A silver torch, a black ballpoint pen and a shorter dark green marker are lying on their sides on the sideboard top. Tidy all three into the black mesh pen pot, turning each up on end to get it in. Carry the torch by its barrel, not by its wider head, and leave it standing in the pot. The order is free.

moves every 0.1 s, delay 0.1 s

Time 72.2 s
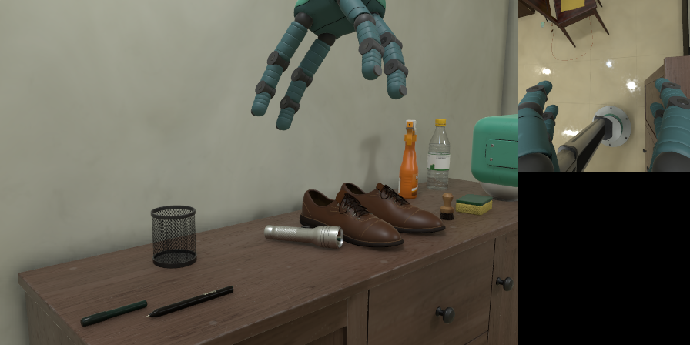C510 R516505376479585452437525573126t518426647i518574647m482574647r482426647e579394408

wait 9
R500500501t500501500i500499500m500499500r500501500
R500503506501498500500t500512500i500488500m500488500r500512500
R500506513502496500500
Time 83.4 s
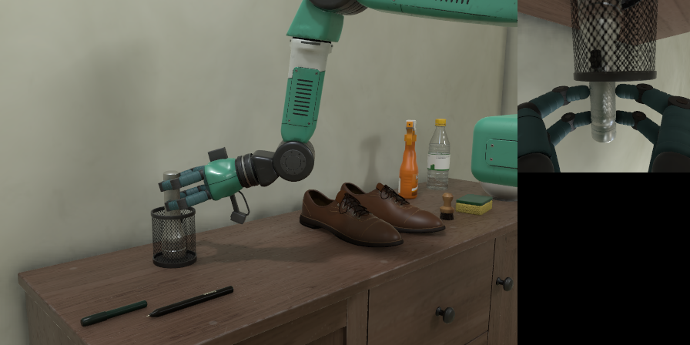C510 R458552483405528516483500401029t518476630i518522630m482521629r482478629e535462461

Rt500495501i500507501m500508501
R500499500r500497501
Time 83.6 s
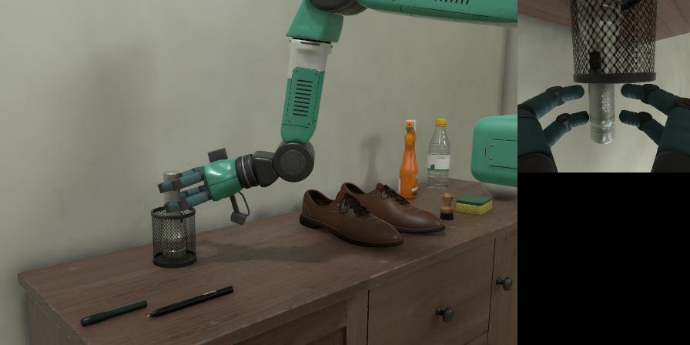C510 R458552483405528516483500401043t518469631i518529630m482529630r482472630e535462461

R502494500500499499500
R505486499500497498500
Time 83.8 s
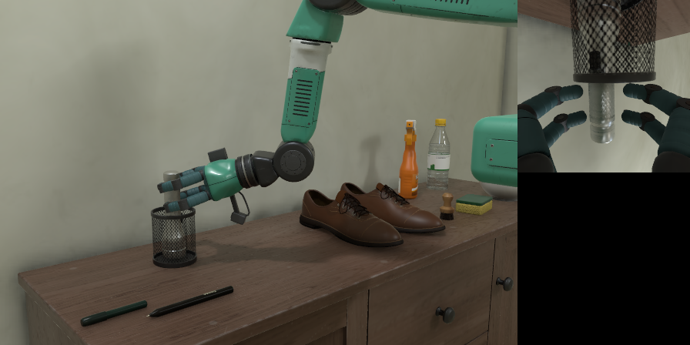C510 R458552482405528516484500401044t518469631i518530631m482530630r482470630e535462461

R511474496499495496500
R516466492499493494500
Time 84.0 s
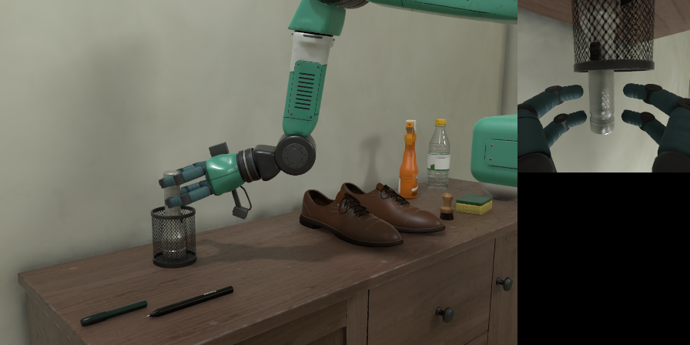C510 R459549482406530514486500401044t518470631i518530631m482530630r482470630e536459462

R522462484499490491500
R526464477500488489500
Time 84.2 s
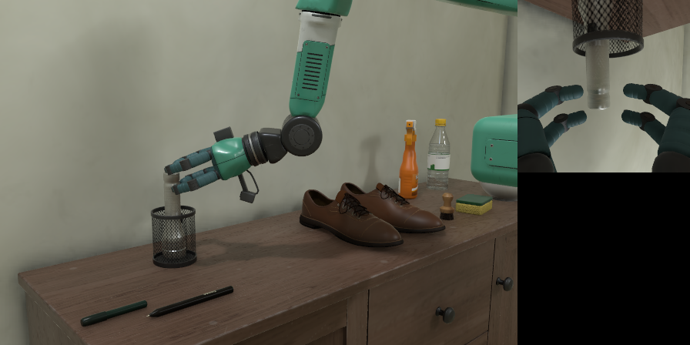C510 R463542480406534509490500400044t518470631i518530631m482530630r482470630e539451462

R528475470500486487500
R527489465500485485500t500507500i500494500m500494500r500506500
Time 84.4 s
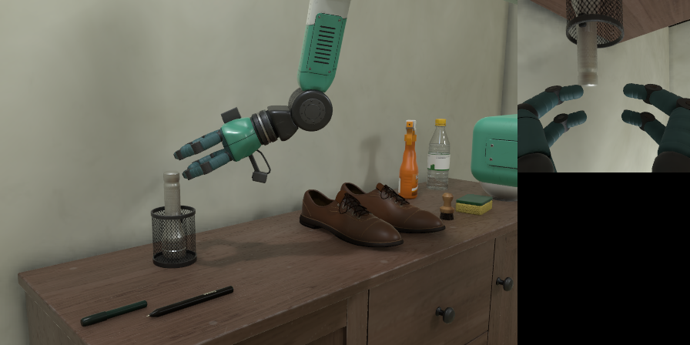C510 R468536475409541501499500400044t518470631i518530631m482530630r482470630e544441460

R524506462500485484500i500488500m500489500r500511500
R520519462500485484500r500510500
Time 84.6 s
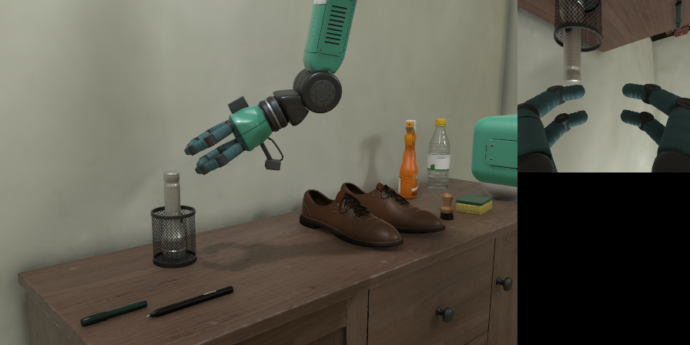C510 R473535468414550493508500400038t518473631i518527631m482527630r482473631e547433458

R517530463501484485500t500502500i500495500m500495500r500505500
R514535466502483485500t500501500i500498500m500497500r500503500
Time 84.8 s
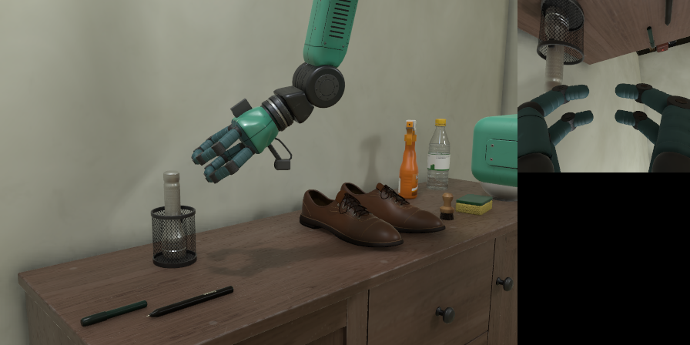C510 R477539460420559485518498402027t518476631i518520631m482520630r482480631e548431456

R511538468503483486500t500502500i500499500
R509540470505483486500t500504500
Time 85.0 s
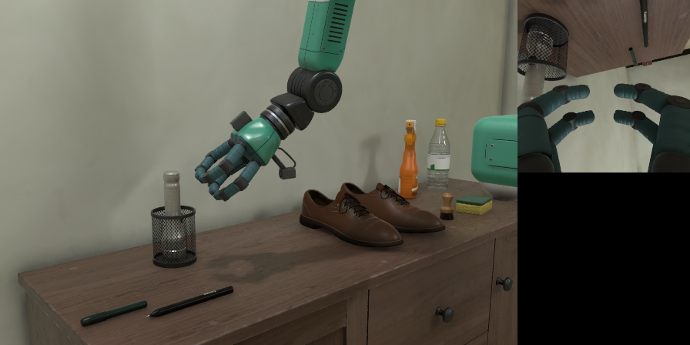C510 R480546453429566477529498404026t518477631i518519631m482519630r482481631e546432455

R507542472506483487500t500501499i500497499m500498499r500502499
R506542475507483488500t500504498i500492497m500492497r500508497
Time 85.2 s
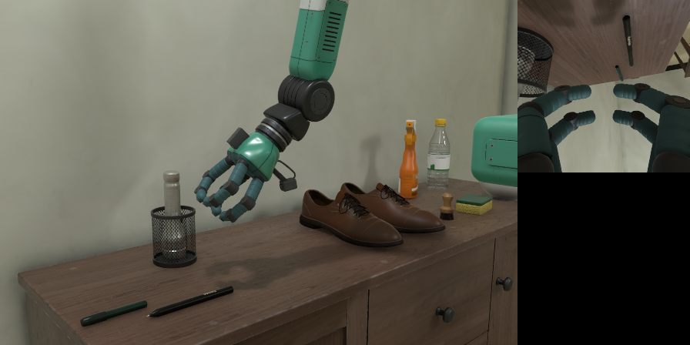C510 R481554447438573472539498408023t518479631i518519631m482519630r482481631e542436453

R505542478508484489500t500502499i500497499m500497499r500503499
R504540481508486490500t500502501i500502501m500502501r500498501
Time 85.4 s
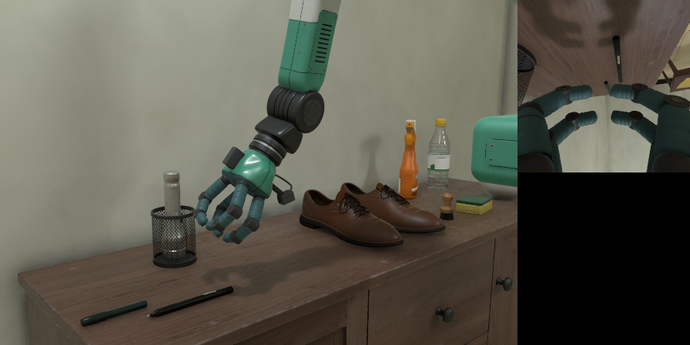C510 R483563443447579469549498413017t518481630i518515629m482515629r482485629e538440451

R503535485507488492500t500500501
R502527490506491494500
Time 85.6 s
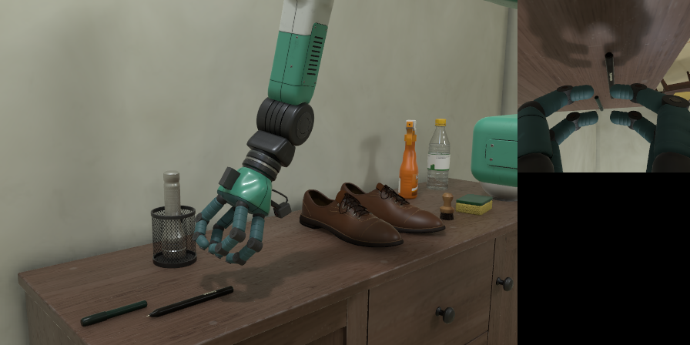C510 R484570439455584468557499418018t518482630i518516630m482516630r482484630e535445449

R501516496504494497500
R500506498i500501500
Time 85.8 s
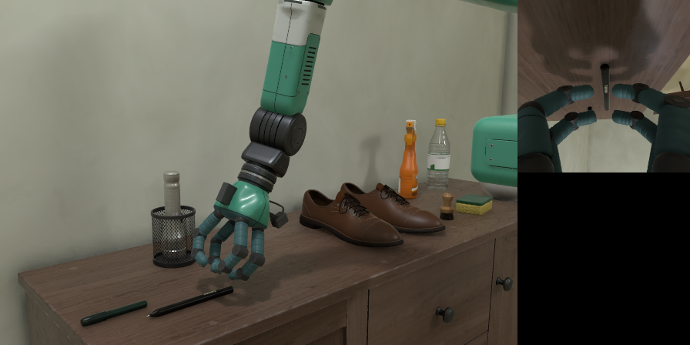C510 R484575437460586469561500421020t518482631i518518631m482518630r482482630e532449447

hold
hold
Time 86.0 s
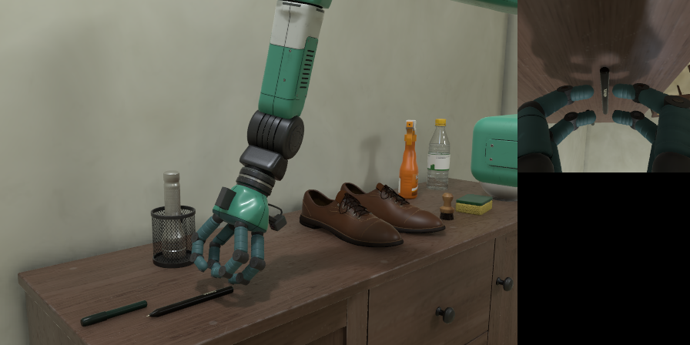C510 R484576437461587469563500422020t518481631i518518631m482518630r482482630e531450447

hold
R500504500
R500509499
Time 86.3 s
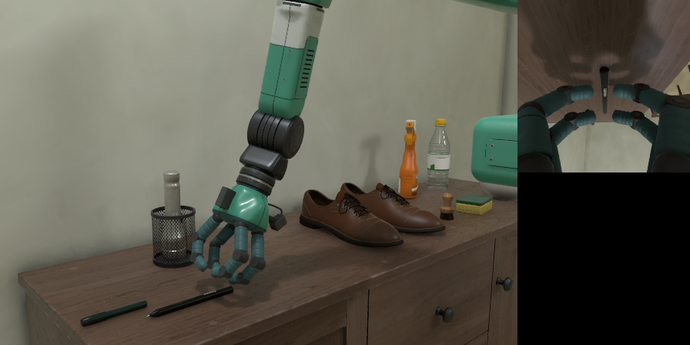C510 R484576437461587469563500422021t518481631i518518631m482518630r482482630e531450447

R500513499500501500500
R500513499t500505500i500495500m500496500r500505500
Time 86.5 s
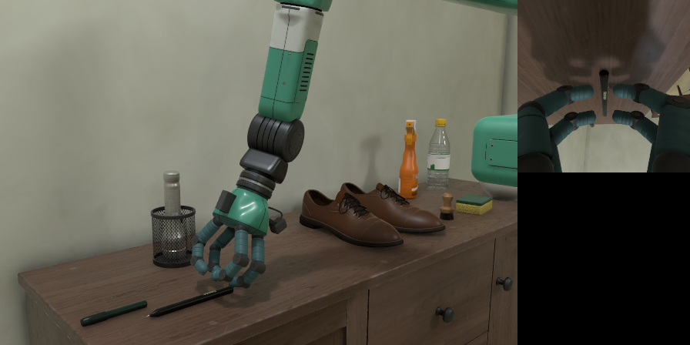C510 R484578437461587469563500422021t518481631i518518631m482518630r482482630e531451447

R500510500
R500507500t500505500i500495500m500495500r500505500
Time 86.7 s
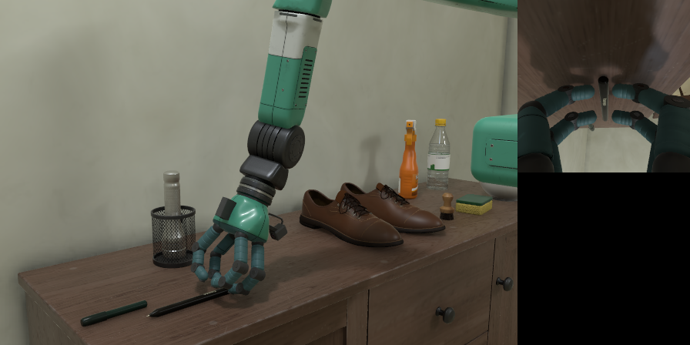C510 R484581437461587469562500421016t518484631i518516631m482516630r482484631e530453447

Rt500503500i500495500m500495500r500505500
Rt500503500i500495500m500496500r500505500
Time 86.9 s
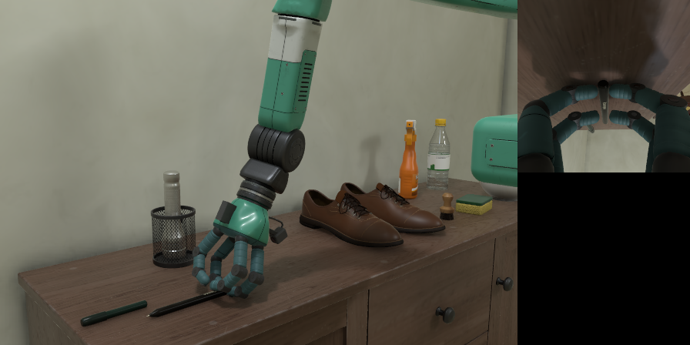C510 R484581437461587469562500421011t518486630i518514630m482514630r482486630e529455447

Rt501500500i500498500m500495500r500505500
Rt500498500i500501500m500495500r500505500
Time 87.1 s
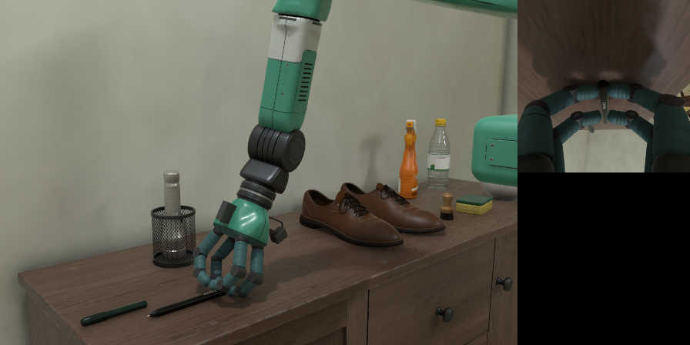C510 R484581437461587469562500421008t518488631i518512631m482511630r482490631e529455447

Rm500495500r500505500
Rm500495500
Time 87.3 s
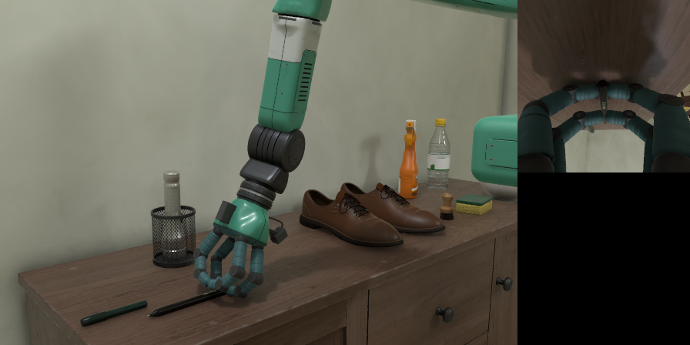C510 R484582437461587470562500421009t518487630i518512630m482508630r482493631e529455447

Rt500505498i500492497m500493496r500507496
Rt500511494i500484491m500486489r500515489
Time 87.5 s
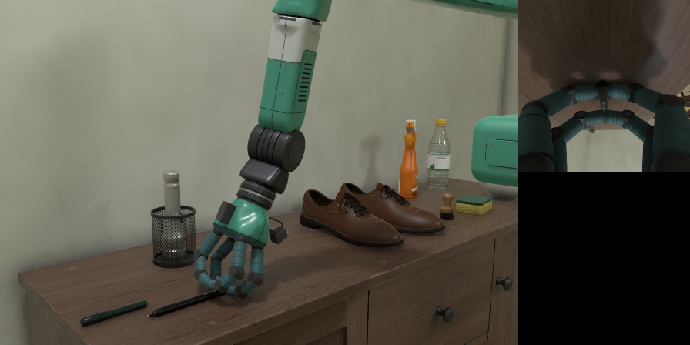C510 R484582437461587470562500421010t518486630i518512630m482507631r482494631e529455447

R499498500501498500500t500515491i500478486m500480484r500521483
R499495500504497500500t500512493i500482488m500483487r500517486
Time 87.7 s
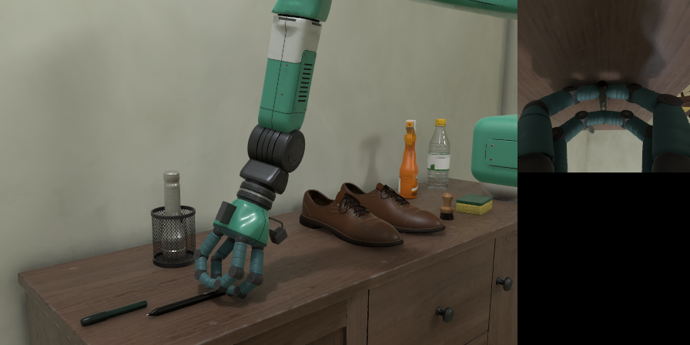C510 R484582437461587469562500421006t518488629i518510629m482506629r482495630e529455447

R499489500508494500500t500509495i500485492m500487492r500513492
R500484500511492500500t500507497i500489494m500491495r500509495
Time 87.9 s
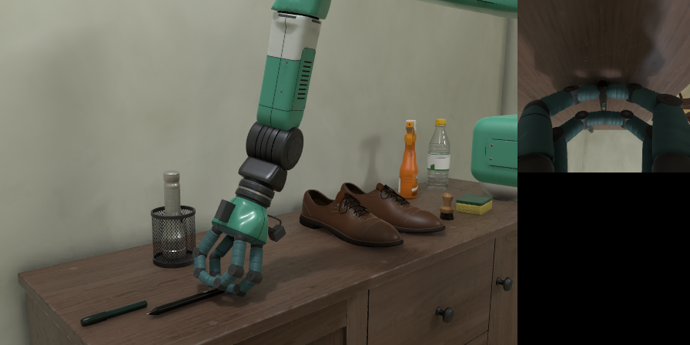C510 R484581437462588471564503423006t518489630i518510630m482506629r482495629e529454446

R498479500514490501500
R498477501516489500500
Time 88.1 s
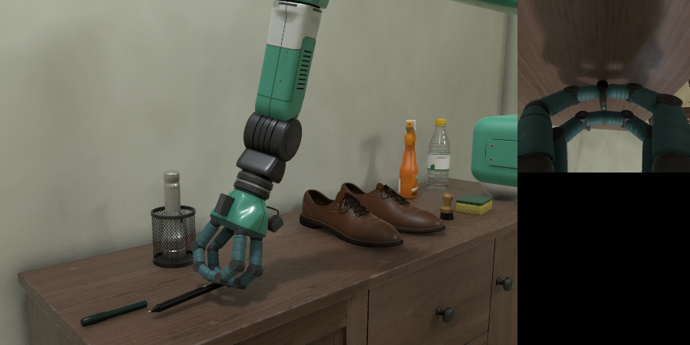C510 R484578437463589475567507426006t518488630i518510630m482506629r482495630e530451444

R497475501517488500500
R497475502518487500500
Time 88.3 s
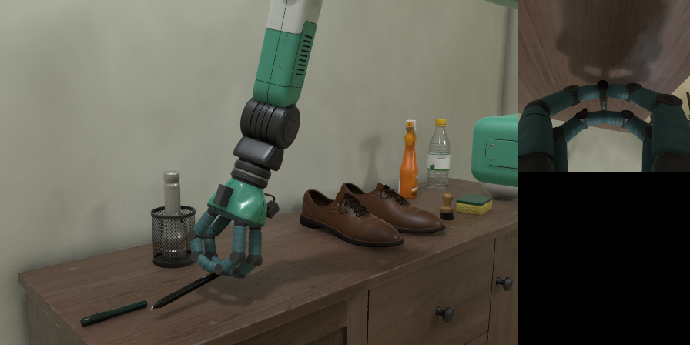C510 R483573438465592483574516434006t518489630i518510630m482506629r482495630e531446440

R496475503518487500500
R496475505518488499500
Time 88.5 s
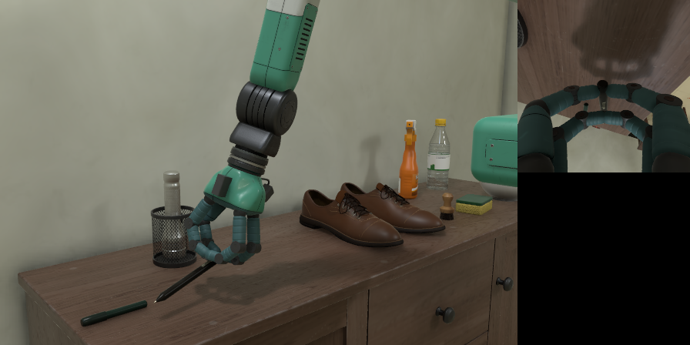C510 R483568438466594491579524443006t518489630i518510630m482506629r482495630e532441436

R495475505518489499500
R494476506518489499500
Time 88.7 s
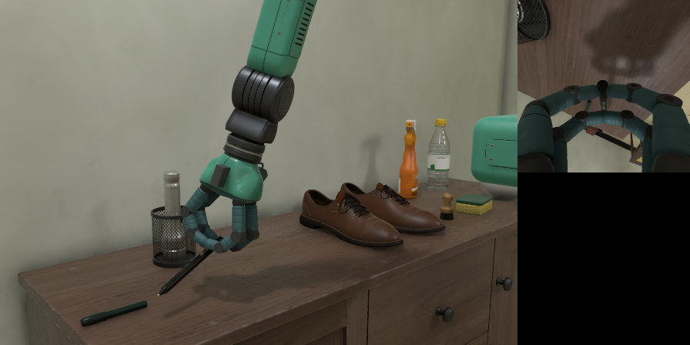C510 R482563440467594500583529453006t518489630i518510630m482506629r482495630e533436433

R493476507518489499500
R493476508518489498500
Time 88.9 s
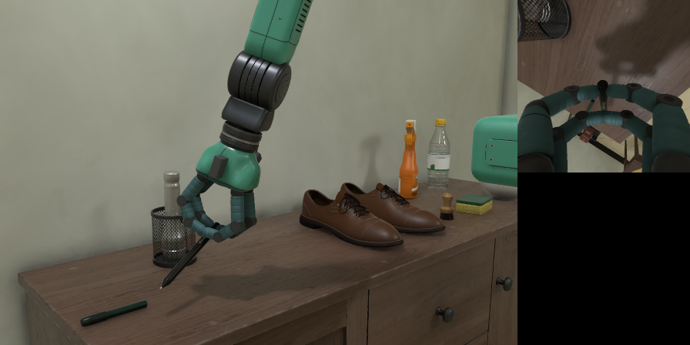C510 R481559441467594508587533463006t518489630i518510630m482506629r482495630e534433429

R492475509519489497500
R491475509519490496500
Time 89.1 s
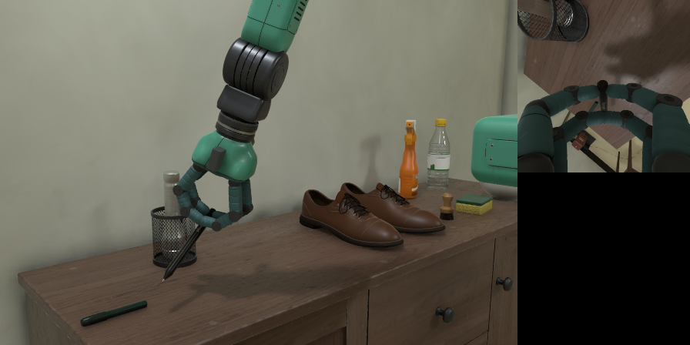C510 R480554443468593517589536474006t518489630i518510630m482506629r482495630e536430426

R490476511519490496500
R489476512519491495500
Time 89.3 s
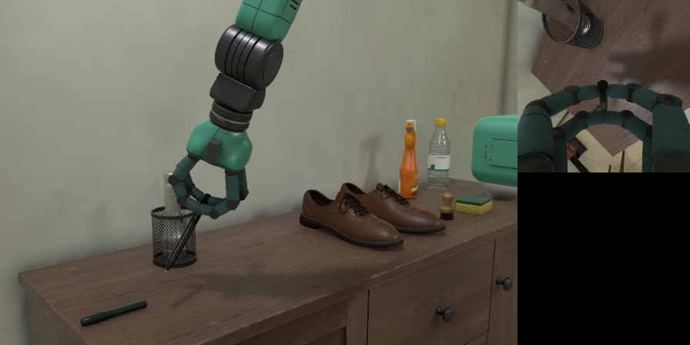C510 R478549445469591527592536485006t518489630i518510630m482506629r482495630e537428423

R488476514519491495500
R487476514519493494500
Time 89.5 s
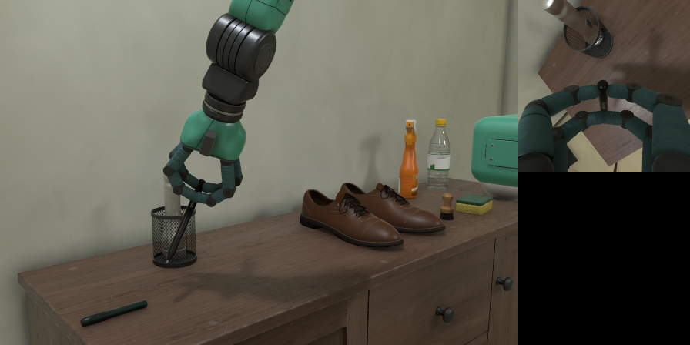C510 R476544448470588536594534495006t518489630i518510630m482506629r482495630e537427420

R486476516520494493500
R485476516520494493500
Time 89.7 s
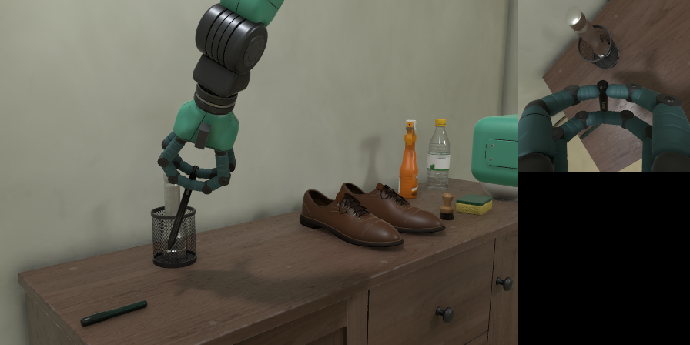C510 R474539451472584545595530503006t518489630i518510630m482506629r482495630e537426418

R484477518520495492500
R483478520519497491500i500488493m500490494r500510493
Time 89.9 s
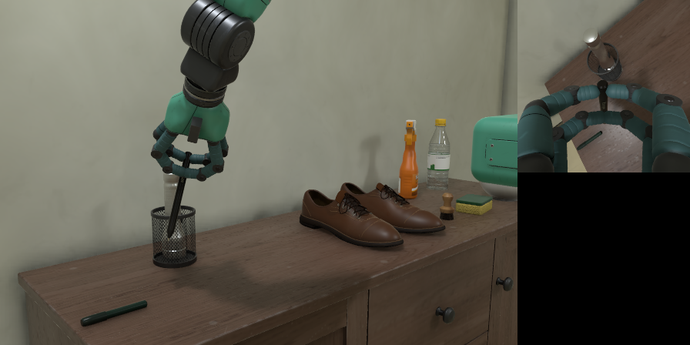C510 R471535455474579555596524511006t518489630i518510630m482506629r482495630e536427417

R481480522519499490500i500489494m500491495r500509494
R480482524518500490500t500508495i500487492m500489493r500512492
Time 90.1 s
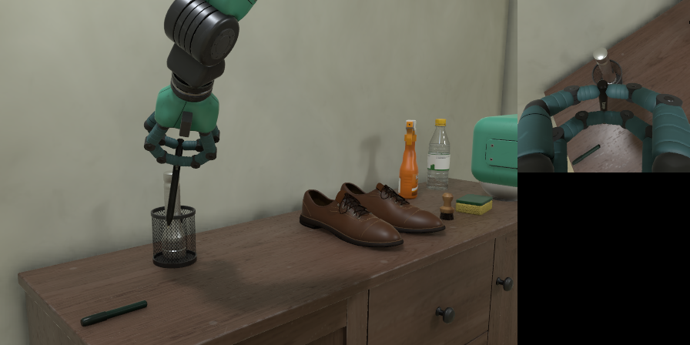C510 R468531458477575562597518514006t518489630i518510630m482506629r482495630e535429415

R479485524517502490500t500510494i500485490m500487492r500514491
R480490524516503490500t501511493i500483488m500485490r500516489
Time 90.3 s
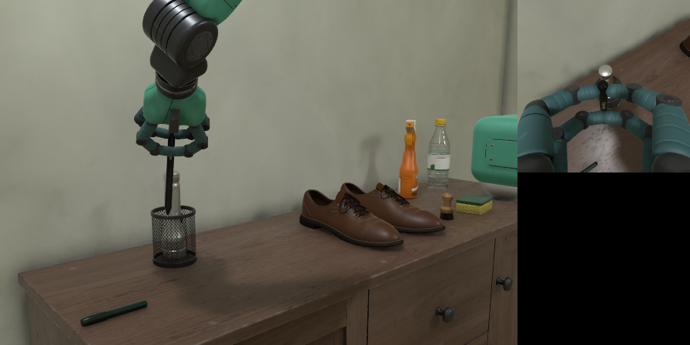C510 R464527464483567572598507516006t518489630i518510630m482506629r482495630e532433415

R483497521513504491500t501512492i500480487m500483488r500518487
R486502517510504493500t500514491i500479485m500481487r500519486
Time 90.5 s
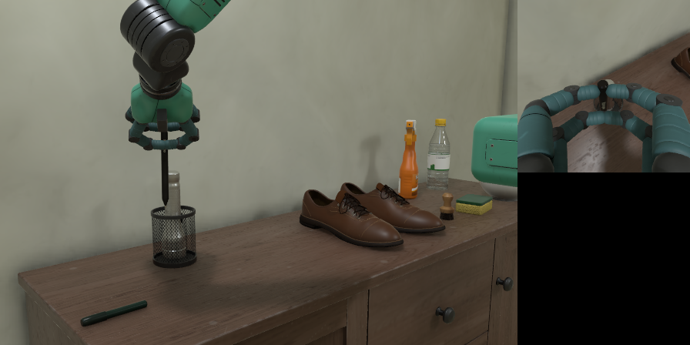C510 R461525469490560579599499514005t519489630i518510630m482506629r482495630e528440415

R491504511507503495500t500513492i500480486m500482488r500518487
R495505506504502496500t500509494i500485490m500487492r500513491
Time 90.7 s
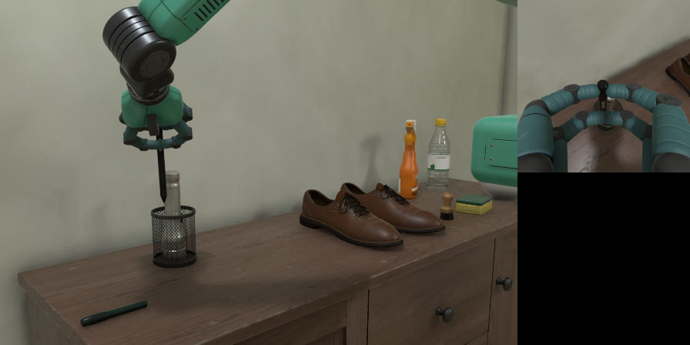C510 R458525472495556582599493511005t519489630i518510630m482506629r482495630e525446416

R498504502502501498500t500506496i500489493m500491495r500509494
hold
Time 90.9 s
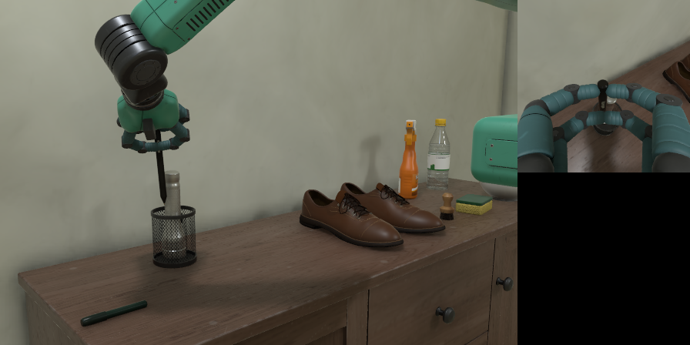C510 R458526473497555584599490510005t519489630i518510630m482506629r482495630e523451416

hold
Ri500489494
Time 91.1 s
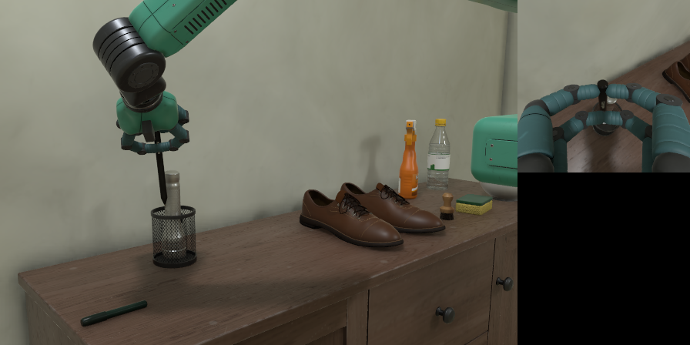C510 R458526473497554584599490509006t519489630i518510630m482506629r482495630e523452416

hold
R500505501501499499500
R500515501501499498500
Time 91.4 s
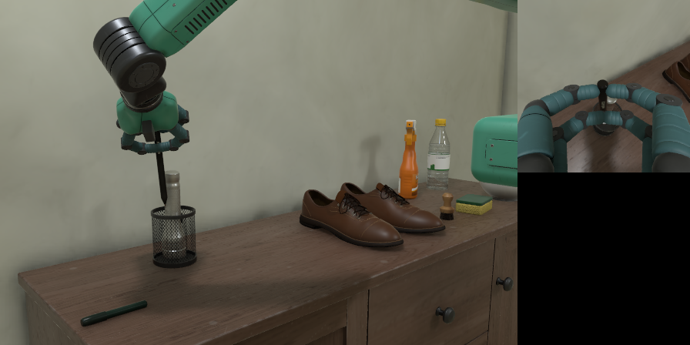C510 R458526473497554584599490509006t519489630i518510630m482506629r482495630e523452416

R501530501
R500544500500499499500
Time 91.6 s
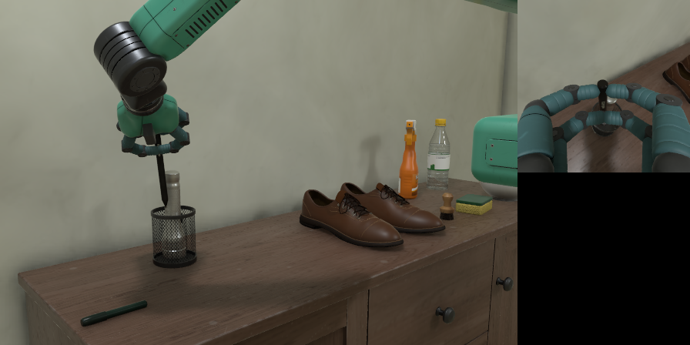C510 R458528473497554584599489510006t519489630i518510630m482506629r482495630e522453416

R500551500
R500549500
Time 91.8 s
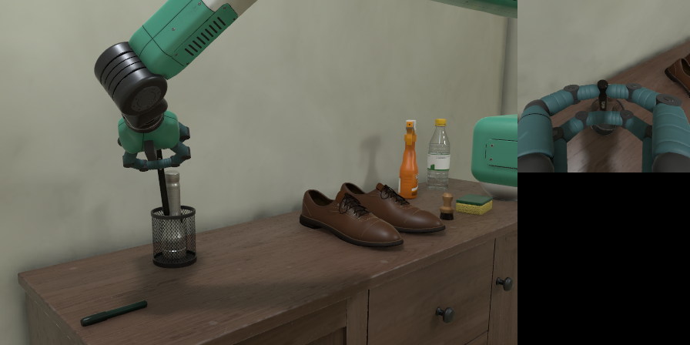C510 R458536473498554584599488510006t519489630i518510630m482506629r482495630e521459416

R500540500
R500526500
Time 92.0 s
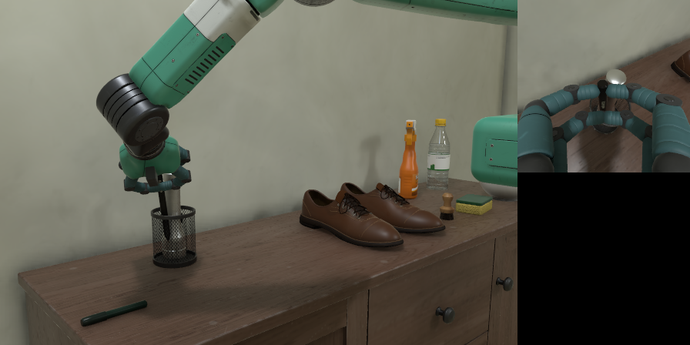C510 R458546473497554584599488511006t519489630i518510630m482506629r482495630e519466416

R500514500
R500505500
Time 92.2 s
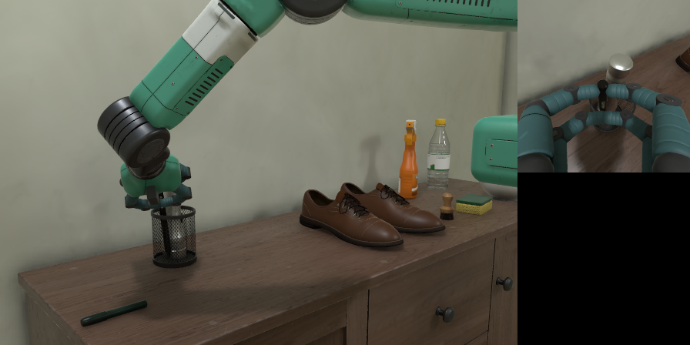C510 R458552473497554584599488511006t519489630i518510630m482506629r482495630e518471416

hold
hold
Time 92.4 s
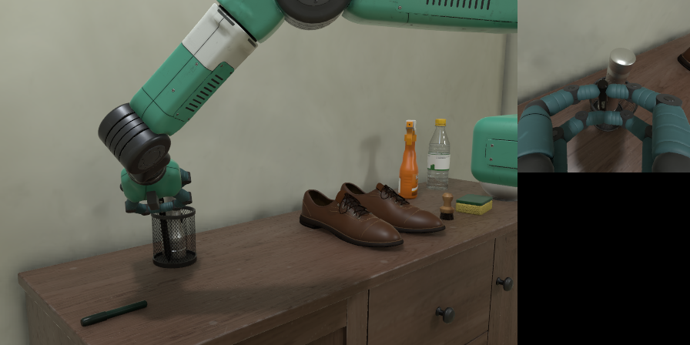C510 R458553473497554584599488511006t519489630i518510630m482506629r482495630e518472416

R500500499t500505497i500492495m500493496r500507496
Rt500502499i500497499m500498499r500503499
R500501499t500499500i500501500m500501500r500499500
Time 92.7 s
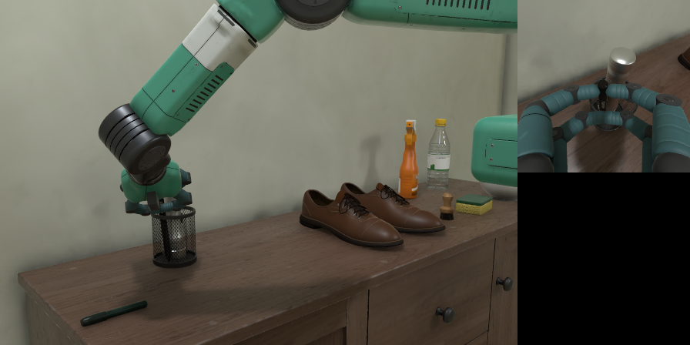C510 R458553473497554584599488511006t519489630i518510630m482506629r482495630e518472416

Rt500497500i500503500m500503500r500497500
Rt500495500i500505500m500504500r500495500
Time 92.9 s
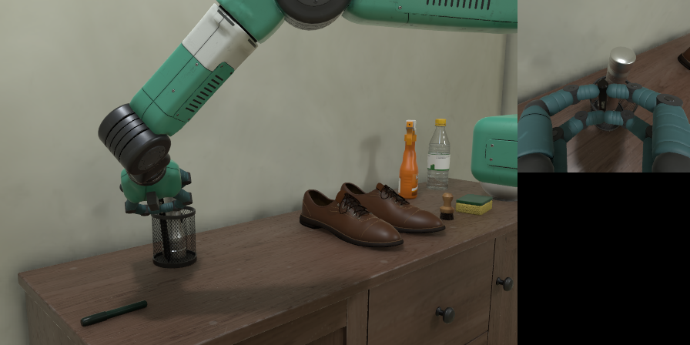C510 R458553473497554584599488511007t519488630i518511631m482507630r482494630e518472416

Rt500491501i500509500m500510500r500489500
R500499498499500501500t500496500i500506500
